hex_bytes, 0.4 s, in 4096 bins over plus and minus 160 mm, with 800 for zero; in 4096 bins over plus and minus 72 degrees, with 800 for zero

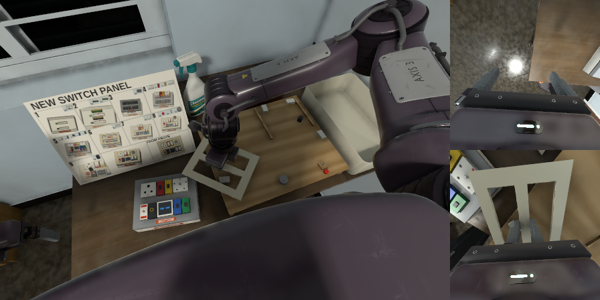R -10 596 291, -2 100 1, 42 0 91, 20. L -489 571 51, 0 100 0, 94 0 34, 110. Base. Head -20 60. Camera 699, 0 87 50, 100 0 0

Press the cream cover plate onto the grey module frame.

B6B3AA8148127E7592FFF8017FA803800800800000800800800800800
